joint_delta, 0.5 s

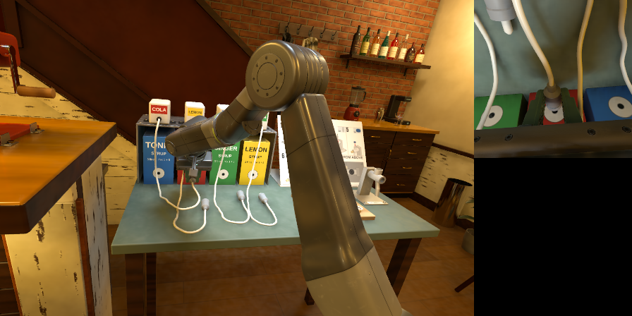R joints -23 40 73 -22 43 44, 709 153 51, 49 -7 -87, 13 99 -1, 23. Torso joints 323. Base. Camera -80 311 411, 88 -35 -32, -33 -94 11

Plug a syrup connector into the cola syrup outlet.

R504507489507501486477 B500500500
